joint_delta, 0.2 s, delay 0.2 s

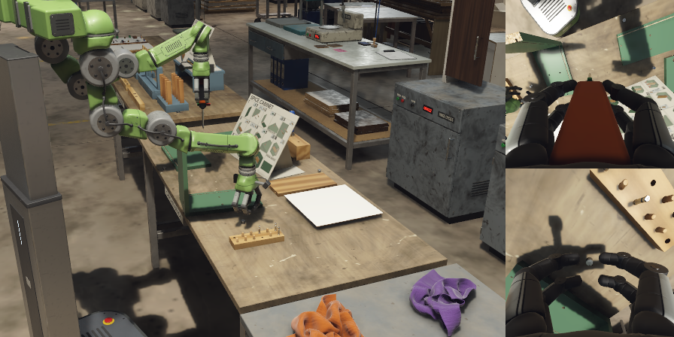R joints 21 2 60 18 151 95 -72, 516 -361 55, 0 0 -100, -92 -39 0, 24, tips 18 -20 131, 18 20 131, -18 20 130, -18 -20 130. L joints -18 30 69 15 117 151 8, 598 35 372, 0 0 -100, 60 80 1, 35, tips 19 25 145, 18 -26 146, -18 -25 146, -18 26 146. Torso joints 831. Base. Camera -598 -1817 988, 57 73 -39, 79 -62 0

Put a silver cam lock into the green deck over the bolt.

R500519448501521450502499t500500500i500500500m500500500r500500500 L500501501499499501499485t499470486i499543477m499543476r499458478 B500500500
